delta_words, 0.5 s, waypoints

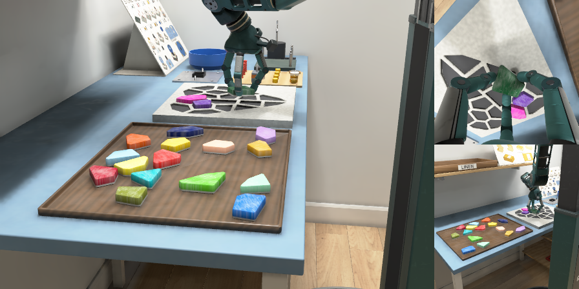R 64 318 1397, -2 100 1, -96 -2 -28, 44, tips 0 -30 152, 27 15 152, -26 15 152. Base. Camera 395, 0 32 95, 100 0 0

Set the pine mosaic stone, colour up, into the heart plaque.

R right 30 down 6 away 65 tipnear 1 cw 34 tipright 1 close 15t500505498i493496498m506496498
